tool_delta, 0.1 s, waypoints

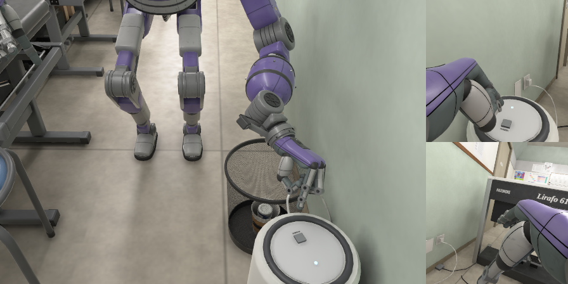R -324 295 581, 53 73 -43, 9 -56 -82, 96, tips 15 -12 123, 21 106 124, 4 106 125, -13 107 122. L 185 559 479, -4 73 -68, -76 42 50, 0, tips 21 -44 80, 17 -47 124, 6 -43 75, -10 -40 66. Camera 1008, 1 64 77, 100 -2 0

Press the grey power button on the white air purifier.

R500500501500500501500r500500500 L507506461500500500500t500500500i500499500m500501500r500500500
